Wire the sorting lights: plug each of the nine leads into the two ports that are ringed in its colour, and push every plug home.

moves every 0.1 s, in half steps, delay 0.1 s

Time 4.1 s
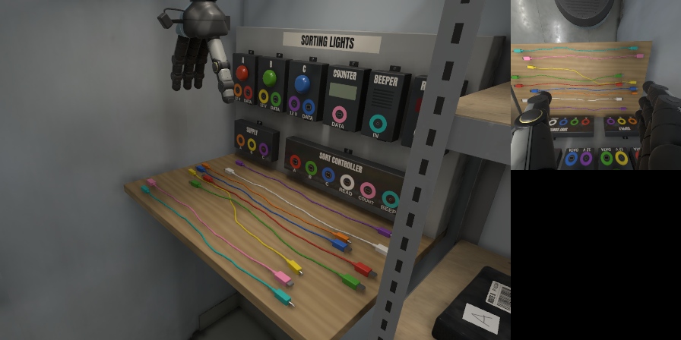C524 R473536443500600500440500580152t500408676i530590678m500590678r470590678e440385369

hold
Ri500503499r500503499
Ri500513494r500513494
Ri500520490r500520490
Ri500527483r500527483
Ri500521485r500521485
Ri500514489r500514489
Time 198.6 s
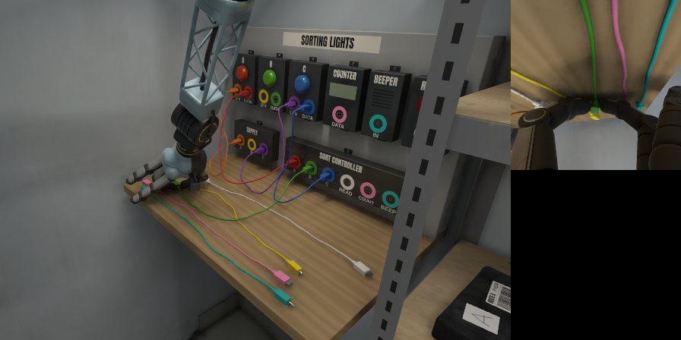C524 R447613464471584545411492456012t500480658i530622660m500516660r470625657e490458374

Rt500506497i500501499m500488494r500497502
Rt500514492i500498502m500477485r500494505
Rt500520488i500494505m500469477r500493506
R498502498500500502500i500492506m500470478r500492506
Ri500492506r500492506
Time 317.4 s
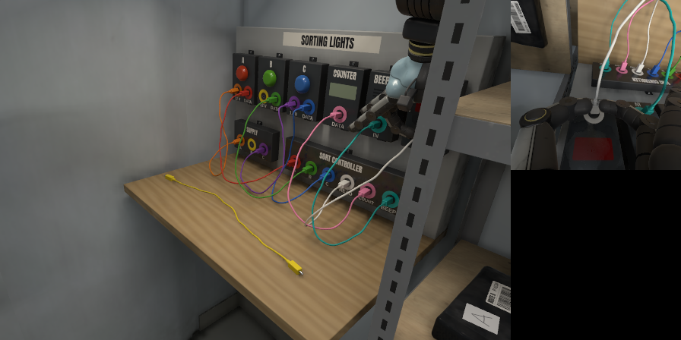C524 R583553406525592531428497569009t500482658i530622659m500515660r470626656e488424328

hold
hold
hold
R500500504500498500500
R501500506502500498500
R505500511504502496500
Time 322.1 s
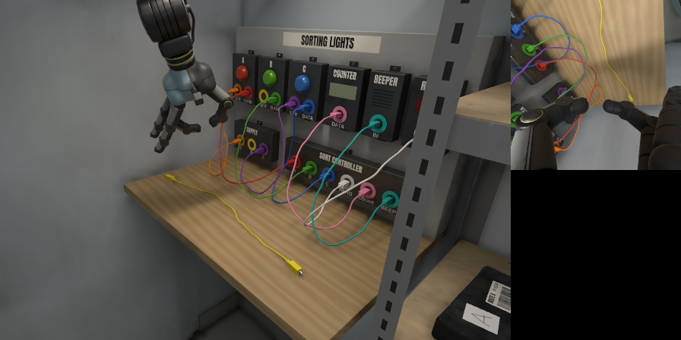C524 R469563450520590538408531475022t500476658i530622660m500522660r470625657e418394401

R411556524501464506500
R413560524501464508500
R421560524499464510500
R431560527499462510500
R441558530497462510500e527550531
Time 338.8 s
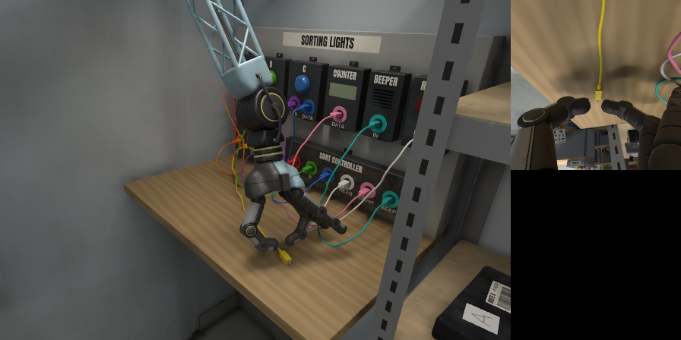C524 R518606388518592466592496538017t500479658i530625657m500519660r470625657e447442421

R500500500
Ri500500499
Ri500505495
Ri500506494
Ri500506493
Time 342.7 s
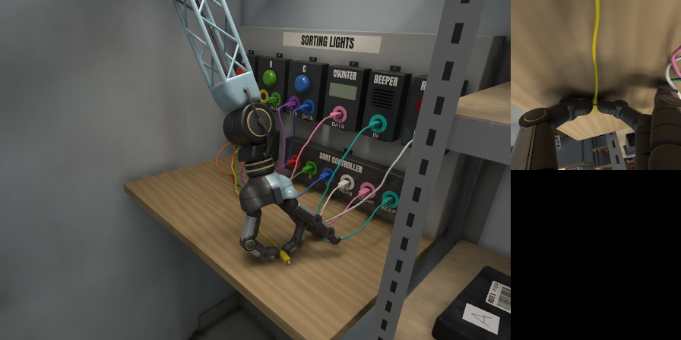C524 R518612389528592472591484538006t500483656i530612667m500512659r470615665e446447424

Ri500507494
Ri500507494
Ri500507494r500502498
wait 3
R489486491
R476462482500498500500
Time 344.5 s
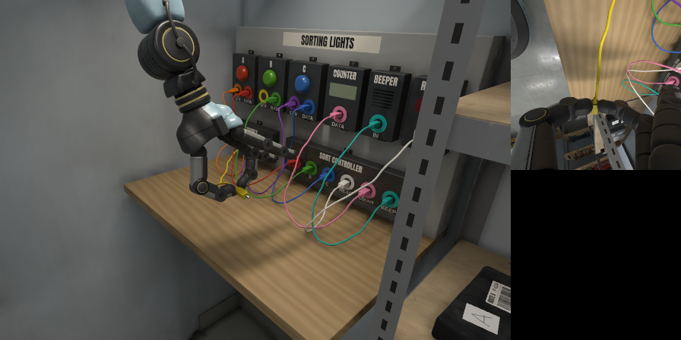C524 R493574392545589496572467560006t500483657i530615665m500512659r470624658e422404410

R457440574513464493500
R460446579511464493500
R464456585511464493500
R467464589511464495500
R473472592511464495500
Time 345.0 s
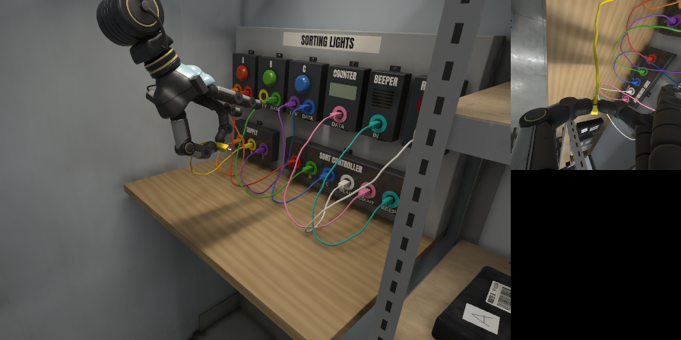C524 R482559412549585520548455575006t500483657i530615665m500512659r470624658e411391401

R477476594513464495500
R479482596512462497500
R485486595512462497500
R491492594512462497500
R495496594512462499500
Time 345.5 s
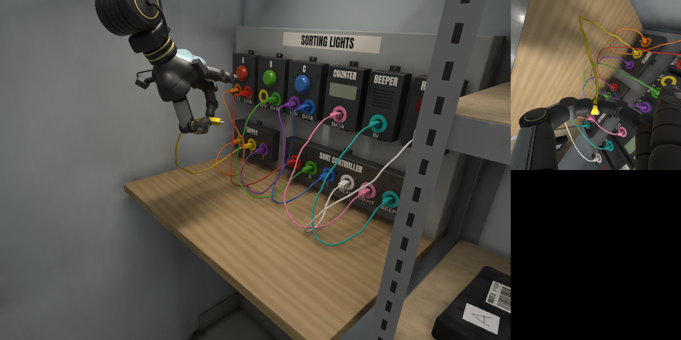C524 R476553436542580542520447582006t500483657i530615665m500512659r470624658e411388397

R499498594510462499500
R505500591510462499500
R512502586512464499500
R516502582512464501500
R523502577512462501500
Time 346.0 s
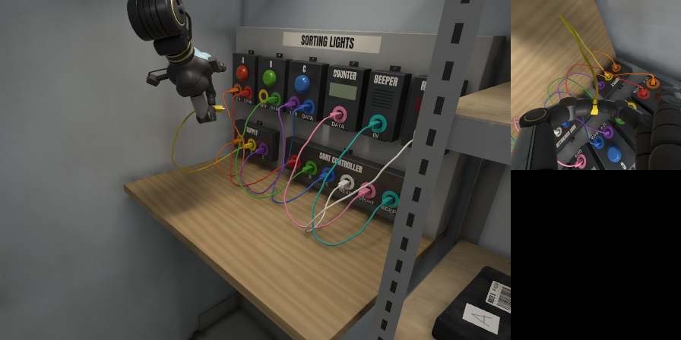C524 R476552460527575560492440579006t500483657i530615665m500512659r470624658e423392396

R531500573512462501500e580538488
R540502568512462501500
R546502567512462501500
R554500562512462501500
R561502556514464501500
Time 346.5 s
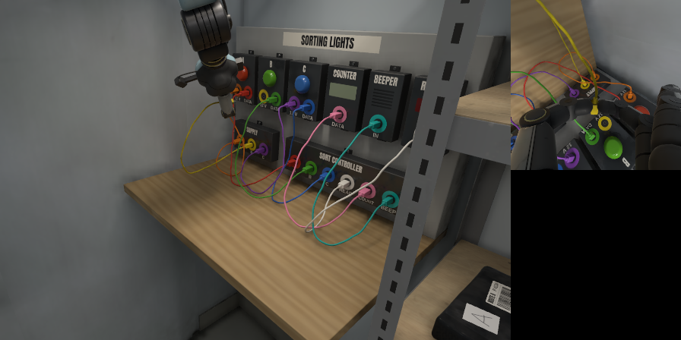C524 R483552479505569572468433567006t500483657i530615665m500512659r470624658e441401394

R569502555514464503500
R569506553514466505500
R560506540510476505500
R544506526506486503500
R523500516
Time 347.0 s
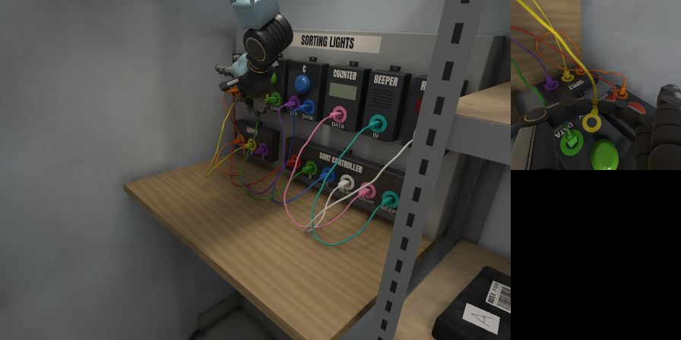C524 R497553493482562576453426548006t500483657i530615665m500512659r470624658e458417394

hold
hold
R502498500500500500500
hold
hold
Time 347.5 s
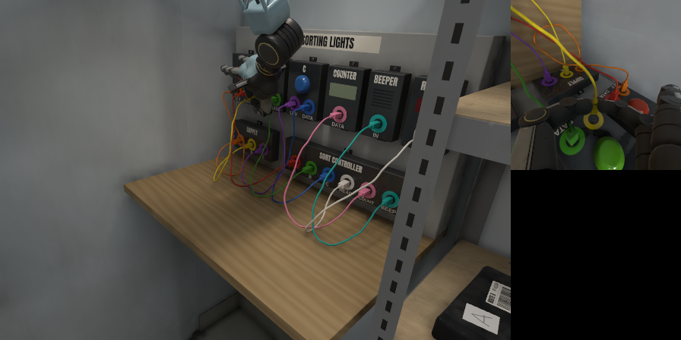C524 R500553495479561577452425546006t500483657i530615665m500512659r470624658e460420395

hold
R502496500
R504496502500502496500
R508494505
R508494505500502496500
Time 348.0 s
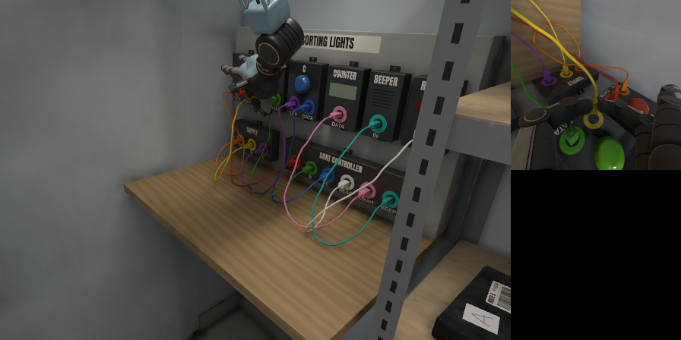C524 R500553495480560577452425546006t500483657i530615665m500512659r470624658e460420395

R509496507
R511498507
R511498509
R511498507500498498500
R511498507500498496500
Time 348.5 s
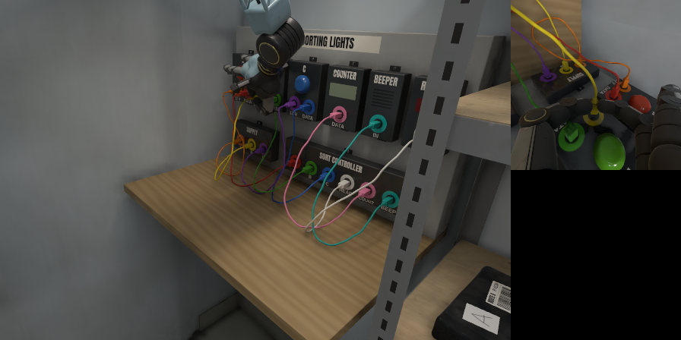C524 R502553497482560578452426546006t500483657i530615665m500512659r470624658e460421396

R513498507502496496500
R513498509503494494500
R513498509503494494500
R500500500500500500500
R498498498500500500500
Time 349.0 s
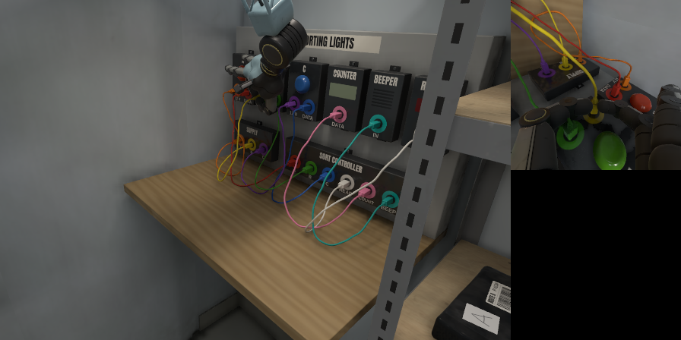C524 R504553498481559578449426544006t500483657i530615665m500512659r470624658e461423396

hold
hold
hold
hold
R504494502498496498500
R508494505
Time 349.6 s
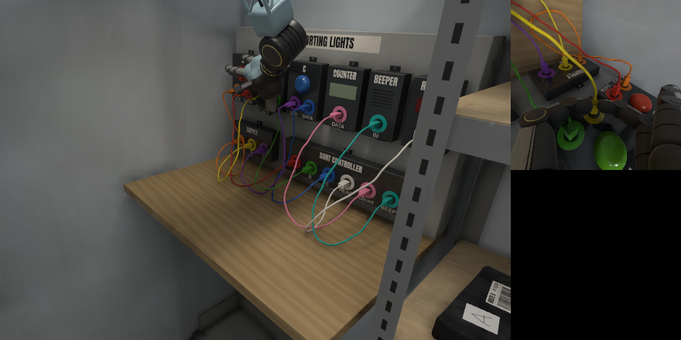C524 R504553498482559579449426544006t500483657i530615665m500512660r470624658e461422396

R511494509
R513496511500498498500
R515496513
R515496515
R515496513
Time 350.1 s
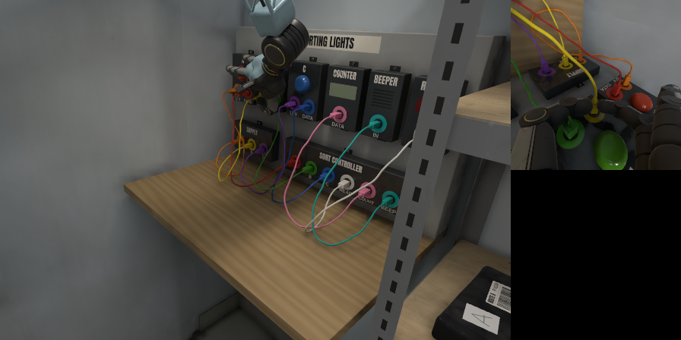C524 R505553498481559578448426543006t500483657i530615665m500512660r470624658e461424396

hold
hold
R509496509502498498500
R505496507502500496500
R507496509
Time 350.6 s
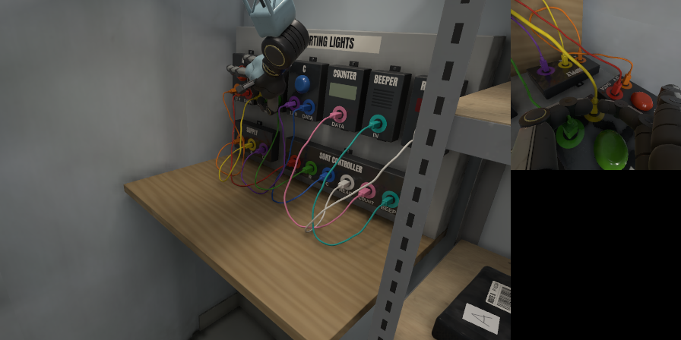C524 R505553499482559579449426543006t500483657i530615665m500512660r470624658e461424396

R511496511
R515496513
R519496516
hold
R519496516
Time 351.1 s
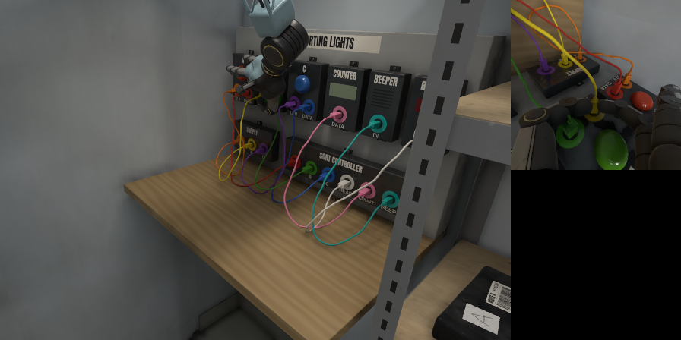C524 R505553499482559579448426543006t500483657i530615665m500512659r470624658e461424396

hold
R517496516
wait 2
R507496507498498500500t500499501i500509492m500498498r500501499
R500496500498500500500t500496502m500508501
R500498498t500496502m500510501
R498498496t500497502i500507494m500509501r500502498
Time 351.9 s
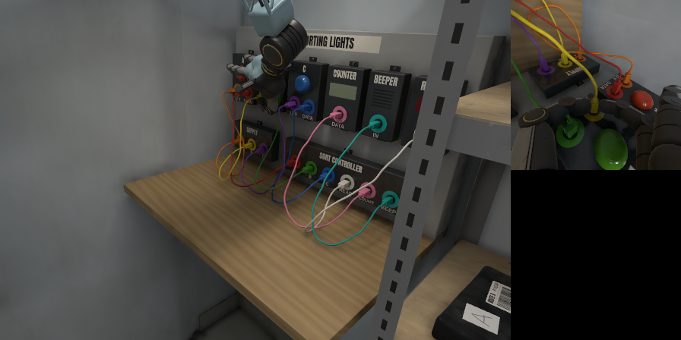C524 R505552499483559579450426544012t500480658i530618663m500516660r470623658e461423396

R497494490t500498501m500502500
R492488479t500499500i500503497m500498500
R484480460i500504496
R473472443t500501499i500504496
R457466427t500503498i500503497
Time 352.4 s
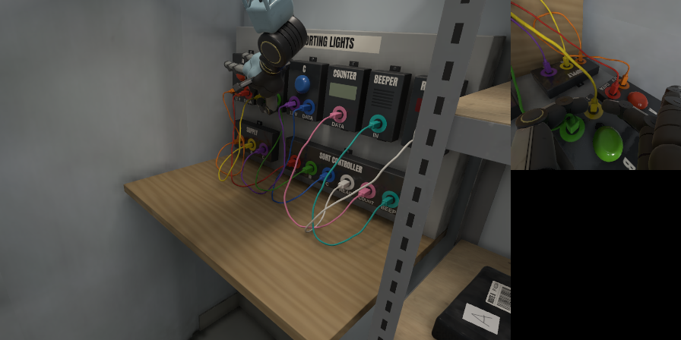C524 R503550494483559579449426544020t500476659i530620661m500519660r470623659e460420394

R446468418i500503497
R436470413t500503499
R432476415i500503497
R439480428t500501500i500503497
R447486443i500506494
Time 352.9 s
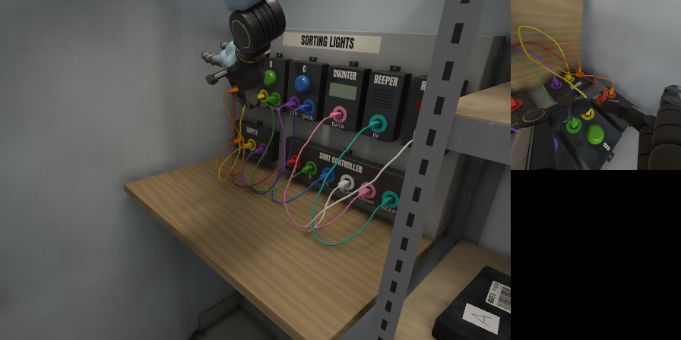C524 R488543473483559579449426544016t500479658i530618663m500519660r470623659e454404383

R456490454i500507494
R456492454
R447490447i500504497
R439490442i500503497
R445490448
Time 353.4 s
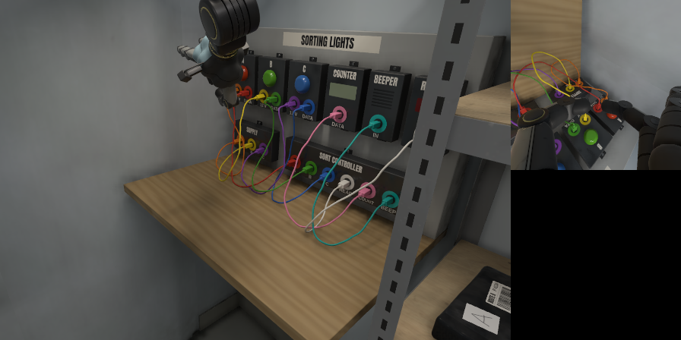C524 R476540461483559579449426544016t500479658i530623659m500519660r470623659e449395377

R460494462
R478498482
R492500495
hold
hold
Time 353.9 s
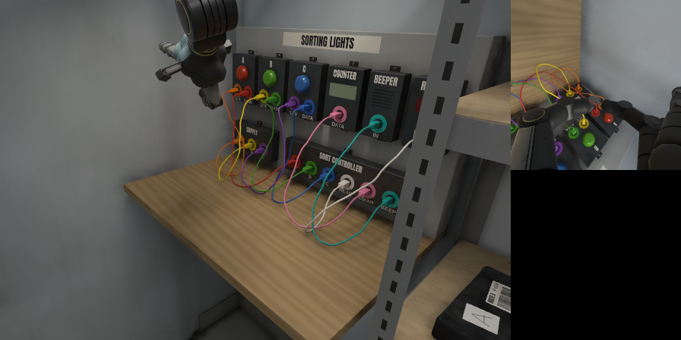C524 R469539454483559579449426544016t500479658i530625657m500519660r470623659e445391373

hold
hold
hold
hold
hold
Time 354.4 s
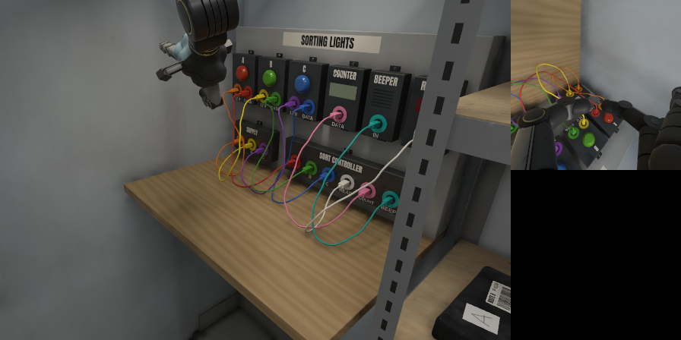C524 R469539454483559579449426544016t500479658i530625657m500519660r470623659e446391373

hold
hold
hold
hold
hold
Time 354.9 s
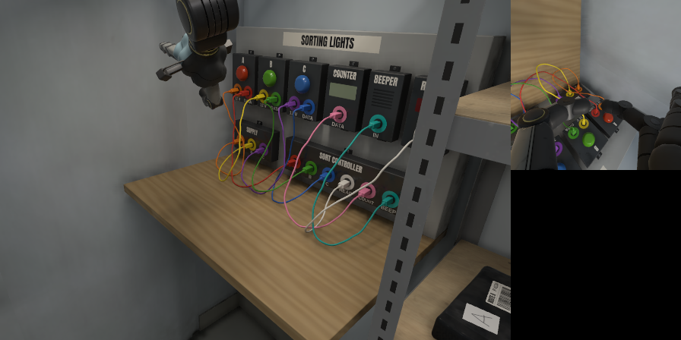C524 R469539454483559579449426544016t500479658i530625657m500519660r470623659e446391373

done
